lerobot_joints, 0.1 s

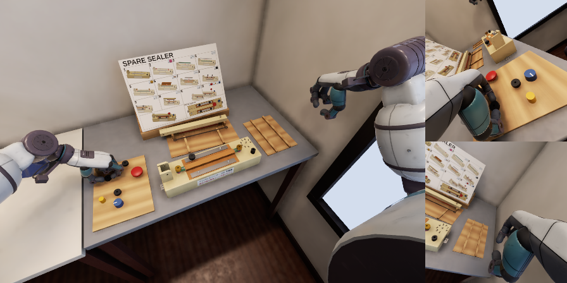R joints 10 43 38 129 46 -100 15, 471 -558 1081, 0 -1 -100, 97 -25 1, 10, tips 24 37 133, 26 80 136, 9 55 92. L joints 78 46 -82 85 106 -56 -65, 681 174 831, -2 0 -100, 0 100 0, 10, tips 24 -36 133, 26 -79 135, 9 -54 92. Torso joints 523. Base. Head -24 48. Camera 154 -32 1495, 61 -27 -75, -41 -91 0
{"right_j1.pos": 10.1, "right_j2.pos": 43.0, "right_j3.pos": 38.1, "right_j4.pos": 129.2, "right_j5.pos": 46.3, "right_j6.pos": -100.0, "right_j7.pos": 14.5, "right_grip.pos": 9, "right_thumb_x.pos": 24.3, "right_thumb_y.pos": 36.9, "right_thumb_z.pos": 133.4, "right_index_x.pos": 26.0, "right_index_y.pos": 80.2, "right_index_z.pos": 135.8, "right_middle_x.pos": 8.9, "right_middle_y.pos": 54.7, "right_middle_z.pos": 92.4, "left_j1.pos": 78.3, "left_j2.pos": 46.3, "left_j3.pos": -81.9, "left_j4.pos": 84.8, "left_j5.pos": 106.2, "left_j6.pos": -56.4, "left_j7.pos": -65.0, "left_grip.pos": 8, "left_thumb_x.pos": 24.0, "left_thumb_y.pos": -35.9, "left_thumb_z.pos": 133.3, "left_index_x.pos": 26.1, "left_index_y.pos": -78.6, "left_index_z.pos": 135.0, "left_middle_x.pos": 8.9, "left_middle_y.pos": -54.3, "left_middle_z.pos": 92.4, "t1.pos": 523.3, "forward.pos": 0.0, "left.pos": 0.0, "turn_left.pos": 0.0, "pan.pos": -24.0, "tilt.pos": 48.4}

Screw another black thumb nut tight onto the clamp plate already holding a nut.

{"right_j1.pos": 10.1, "right_j2.pos": 43.0, "right_j3.pos": 38.1, "right_j4.pos": 129.2, "right_j5.pos": 46.3, "right_j6.pos": -100.0, "right_j7.pos": 14.5, "right_grip.pos": 8, "right_thumb_x.pos": 24.3, "right_thumb_y.pos": 37.0, "right_thumb_z.pos": 133.4, "right_index_x.pos": 25.9, "right_index_y.pos": 80.2, "right_index_z.pos": 135.7, "right_middle_x.pos": 8.9, "right_middle_y.pos": 54.7, "right_middle_z.pos": 92.5, "left_j1.pos": 78.3, "left_j2.pos": 46.3, "left_j3.pos": -81.9, "left_j4.pos": 84.7, "left_j5.pos": 106.2, "left_j6.pos": -56.4, "left_j7.pos": -65.0, "left_grip.pos": 9, "left_thumb_x.pos": 24.0, "left_thumb_y.pos": -35.9, "left_thumb_z.pos": 132.3, "left_index_x.pos": 26.1, "left_index_y.pos": -77.6, "left_index_z.pos": 134.0, "left_middle_x.pos": 8.9, "left_middle_y.pos": -54.4, "left_middle_z.pos": 92.0, "t1.pos": 523.3, "forward.pos": -0.1, "left.pos": 0.0, "turn_left.pos": 0.0, "pan.pos": -24.0, "tilt.pos": 48.4}
